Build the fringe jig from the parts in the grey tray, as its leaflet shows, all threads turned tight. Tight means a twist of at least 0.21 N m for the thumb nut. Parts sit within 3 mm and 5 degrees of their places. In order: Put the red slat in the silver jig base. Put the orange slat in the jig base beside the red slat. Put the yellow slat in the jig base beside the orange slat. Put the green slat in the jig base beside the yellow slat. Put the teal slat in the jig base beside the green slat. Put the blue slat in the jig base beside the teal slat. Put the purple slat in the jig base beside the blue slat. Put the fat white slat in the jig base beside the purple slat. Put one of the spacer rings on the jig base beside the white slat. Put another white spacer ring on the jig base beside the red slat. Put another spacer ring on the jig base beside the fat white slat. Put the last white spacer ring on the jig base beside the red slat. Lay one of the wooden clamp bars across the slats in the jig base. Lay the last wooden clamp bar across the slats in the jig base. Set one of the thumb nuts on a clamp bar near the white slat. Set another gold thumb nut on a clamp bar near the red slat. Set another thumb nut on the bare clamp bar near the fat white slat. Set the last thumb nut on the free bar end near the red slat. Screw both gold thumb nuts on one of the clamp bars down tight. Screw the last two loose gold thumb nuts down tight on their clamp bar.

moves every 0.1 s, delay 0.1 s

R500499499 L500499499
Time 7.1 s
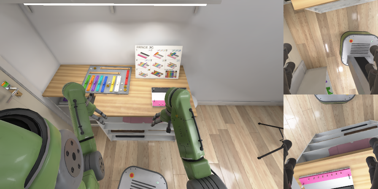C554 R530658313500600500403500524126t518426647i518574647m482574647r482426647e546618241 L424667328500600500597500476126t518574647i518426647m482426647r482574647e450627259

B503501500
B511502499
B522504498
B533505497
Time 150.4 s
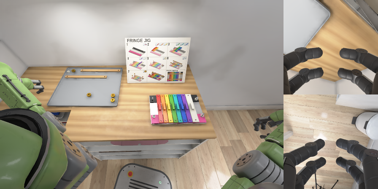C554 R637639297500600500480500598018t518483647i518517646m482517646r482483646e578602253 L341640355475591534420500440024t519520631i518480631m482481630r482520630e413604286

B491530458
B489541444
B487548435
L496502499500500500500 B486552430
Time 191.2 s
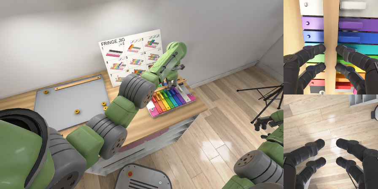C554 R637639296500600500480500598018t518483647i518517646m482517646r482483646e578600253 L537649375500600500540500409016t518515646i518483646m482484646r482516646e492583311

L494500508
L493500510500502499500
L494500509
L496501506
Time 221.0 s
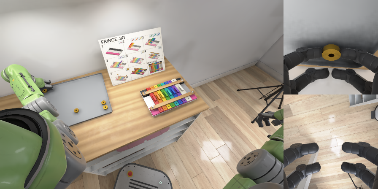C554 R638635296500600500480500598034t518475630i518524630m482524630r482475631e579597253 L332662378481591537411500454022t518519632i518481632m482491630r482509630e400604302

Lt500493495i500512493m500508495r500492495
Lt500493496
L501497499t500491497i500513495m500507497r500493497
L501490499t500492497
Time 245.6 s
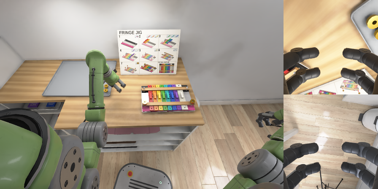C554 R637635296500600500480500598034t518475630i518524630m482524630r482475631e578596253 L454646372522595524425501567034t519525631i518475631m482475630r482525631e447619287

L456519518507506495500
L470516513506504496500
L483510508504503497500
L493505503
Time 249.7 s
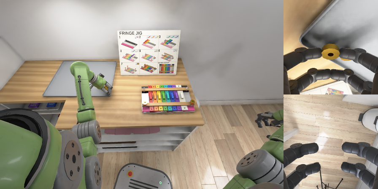C554 R638636296500600500480500598034t518475630i518524630m482524630r482475631e578597253 L443653378530591529430500572023t519519631i518480630m482494628r482507628e442622289

L552476500500503500500t500495498i500508498m500501500r500499500
L565492500500504500500t500494497i500509497m500503499r500497499
L569498500500504500500t500493496i500510496m500504498
L569499499500503499500t500494497i500509496m500502499r500498499
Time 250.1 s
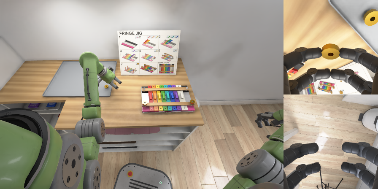C554 R637637296500600500480500598034t518475630i518524630m482524630r482475631e578597253 L467647378531591528434500575023t519519631i518480631m482494628r482507628e450620290

L569498499500503499500i500508497m500501500r500499500
L569498499500503499500i500509496m500502499r500498499
L569498499500504499500t499493497i500510496m500503498r500497498
L568498500501504499500t499492496i500511495m500504497r500496497
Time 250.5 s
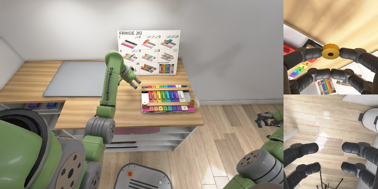C554 R637637296500600500480500598034t518475630i518524630m482524630r482475631e578597253 L492646378532591526436500577023t519519631i518480631m482494628r482507628e460619292

L568498500501503500500i500512495m500505497r500495497
L568497500500503500500
L569497499500503499500
L568497499501503499500
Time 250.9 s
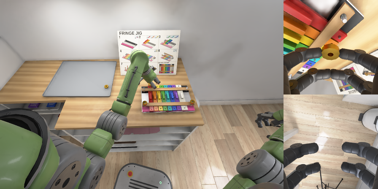C554 R637637296500600500480500598034t518475630i518524630m482524630r482475631e578597253 L525646378534591525440500580022t518518631i518480631m482494628r482506627e472614297

L568498500501503499500
L568497500501503499500
L567497500500503499500
L564497500500503499500
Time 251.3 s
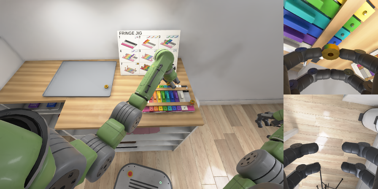C554 R637637296500600500480500598034t518475630i518524630m482524630r482475631e578597253 L554645378535591523444500583022t518518631i518480631m482494628r482506627e487606303

L557497500501503499500
L544498500
L528498500501501499500
L514498500
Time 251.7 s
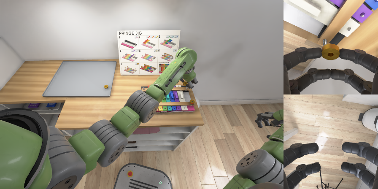C554 R637637296500600500480500598034t518475630i518524630m482524630r482475631e577597252 L572645378535591522446500584022t518518631i518480631m482494628r482506627e499596307

hold
L499499500500501500500
hold
hold
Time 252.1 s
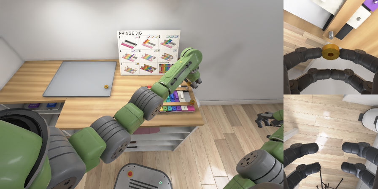C554 R637637296500600500480500598034t518475630i518524630m482524630r482475631e578597252 L575645378536591522447500585022t518518631i518480631m482494628r482506627e501595308

hold
hold
hold
L497498499
hold
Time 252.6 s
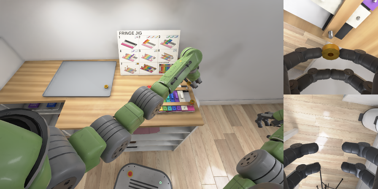C554 R637637296500600500480500598034t518475630i518524630m482524630r482475631e577597252 L575645378536591522447500585022t518518631i518480631m482494628r482506627e500595307

hold
L498499499
Lt501492496i499512495
Li499512495
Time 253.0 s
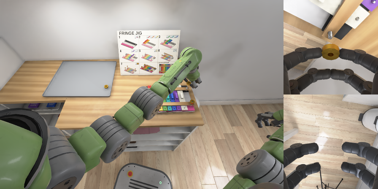C554 R637637296500600500480500598034t518475630i518524630m482524630r482475631e578597252 L574645378536591522447500585022t518518631i518480631m482494628r482506627e500595307

L499501499i499512495
L499504499i499512495
L499510498i499512495
L499514498i499512495
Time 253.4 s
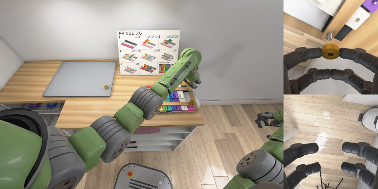C554 R637637296500600500480500598034t518475630i518524630m482524630r482475631e577597252 L575647378536591522447500585022t519518631i518480631m482494628r482506627e500596307

L498515498i499512495
L498513499i499512495
L498509499i499512495
L499506499i499512495
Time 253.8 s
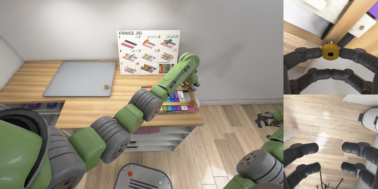C554 R637637296500600500480500598034t518475630i518524630m482524630r482475631e577597252 L575653378536591522447500585022t519518631i518480631m482494628r482506627e500599307

Li499512495
L498500499t500494497i499508496m500501499r500499499
Li499508496
Li499509496
Lt500495497i499507497
Lt500499499i500503499m500501500r500499500
L498498499t500501500i500499500m500499500r500501500
Lt500502500
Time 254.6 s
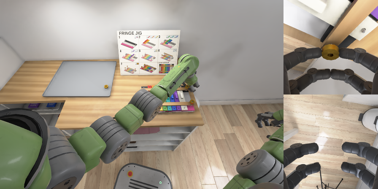C554 R637637296500600500480500598034t518475630i518524630m482524630r482475631e577597252 L574653378536591522447500585024t519519631i518479631m482493628r482507628e500599307

Lt500502500i500498500m500498500r500502500
Lt500503500i500498500m500497500r500503500
Lt500505500i500495500m500492501r500508501
Lt500506500i500492499m500485502r500514502
Lt500504500i500494499m500486502r500513502
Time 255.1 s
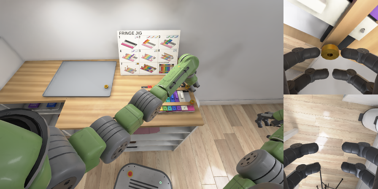C554 R637637296500600500480500598034t518475630i518524630m482524630r482475631e578597252 L574653378536591522447500585034t519524631i518474631m482486629r482515628e500599307

L499497499t499501500i500498500r500510502
L499494499i500502500m500495501
L499487499i500504500
L497480499500499500500
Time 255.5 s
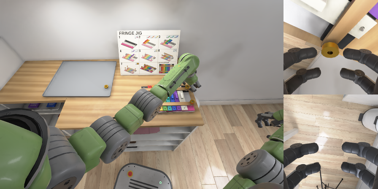C554 R637637296500600500480500598034t518475630i518524630m482524630r482475631e577597252 L575650378536591522447500585036t518525631i518473631m482476630r482524630e500598307

Re501499501 L487479500500494500500e496502498
L473482500499489501500e489508495
L454490500497481503500e482515492
L440494502496473504500
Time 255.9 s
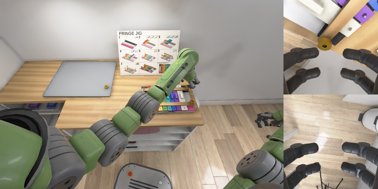C554 R637637296500600500480500598034t518475630i518524630m482524630r482475631e577597252 L564645379531592526435500576035t518525631i518474631m482476630r482524630e495602305

L432500502496469504500
L431499503495468504500
L431500503494468504500
L432499503494468503500
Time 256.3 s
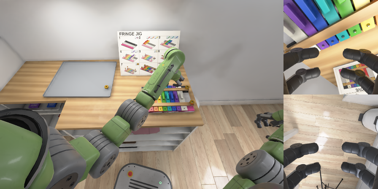C554 R637638296500600500480500598034t518475630i518524630m482524630r482475631e578598252 L533645380512595529407501536035t518525631i518474631m482476630r482524630e485607301

L432500503494469502500
L431500503494469502500
L430500504494468501500
L430500504494468501500
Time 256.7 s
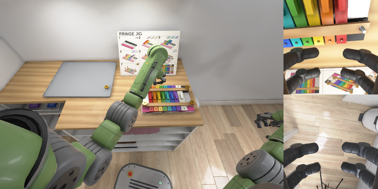C554 R637638296500600500480500598034t518475630i518524630m482524630r482475631e578598252 L505645382499597524400501492035t518525631i518474631m482475630r482524630e475607300

L431499503493468500500
L431499503493468499500
L431499503494469498500
L430500503495469498500
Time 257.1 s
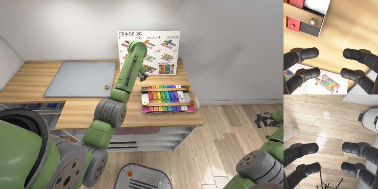C554 R637638296500600500480500598034t518475630i518524630m482524630r482475631e578598252 L477645383493599513414500449035t518525631i518475631m482475630r482524630e465603302

L431500503495469497500
L431502503496469497500e473492512
L432507503496469496500e472496512
L435514503497470496500
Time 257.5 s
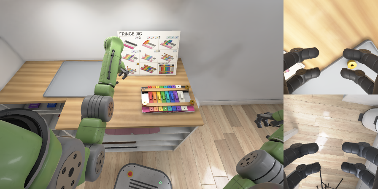C554 R637637296500600500480500598034t518475630i518524630m482524630r482475631e578597252 L449647384495600503445500417035t518525631i518475631m482475630r482524630e453600306

L443520502498472496500
L453524501498476497500
L468519501499483498500
L481512501500489499500
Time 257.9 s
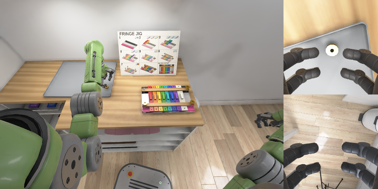C554 R638637296500600500480500598034t518475630i518524630m482524630r482475631e578597252 L432656385499600499473499404035t518525631i518475631m482475630r482524630e444601309

L492505500
L498501499
hold
hold
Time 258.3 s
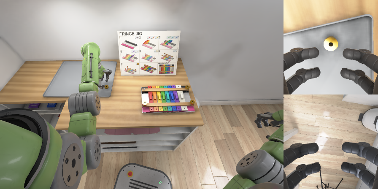C554 R637637296500600500480500598034t518475630i518524630m482524630r482475631e578597252 L430657385499600500475499403035t518525631i518475631m482475630r482524630e443601309

hold
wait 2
L501500499
hold
hold
